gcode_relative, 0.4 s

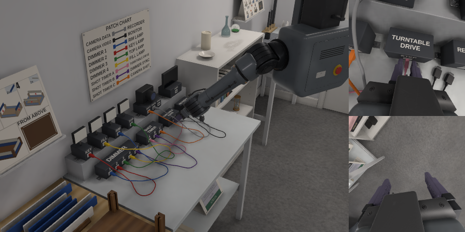R 449 -489 176, 0 0 -100, 0 -100 0, 94. L 578 337 37, 58 34 -74, 50 -87 -1, 23. Base. Camera -1008 1194 1126, 76 -40 -51, -47 -88 0

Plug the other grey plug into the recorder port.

T2 G91 G1 X-9.2 Y-18.5 Z27.5 A-0.7 B0.3 C5.8 S33.4
